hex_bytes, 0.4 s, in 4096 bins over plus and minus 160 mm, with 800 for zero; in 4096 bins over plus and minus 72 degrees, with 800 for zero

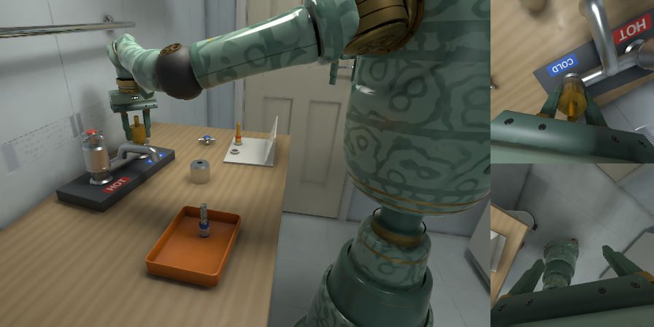R 360 206 1094, 0 100 0, 81 0 58, 110. L -285 311 774, 0 100 0, -86 0 -51, 41. Base. Camera 409, 2 45 89, 100 -3 0

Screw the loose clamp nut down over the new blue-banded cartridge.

80080080080080080000080180580180080081F7E0800800800
